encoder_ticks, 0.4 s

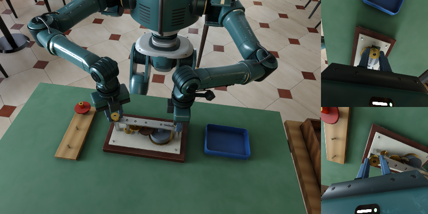R joints 86 29 -86 90 -94 92 -152, 494 -112 970, 0 0 -100, -54 84 0, 29. L joints 75 27 -71 90 -104 102 154, 495 112 970, 0 0 -100, 100 9 0, 27. Torso joints 414. Base. Camera 924 87 1586, -62 -6 -78, -13 99 3
3024,2381,1069,3074,982,3093,316,29,2900,2360,1244,3073,868,3204,3798,27,414,0,0,2048

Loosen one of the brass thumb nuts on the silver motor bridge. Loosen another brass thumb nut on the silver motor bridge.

3017,2381,1078,3073,976,3099,669,44,2915,2366,1222,3071,885,3190,3446,39,414,0,0,2048
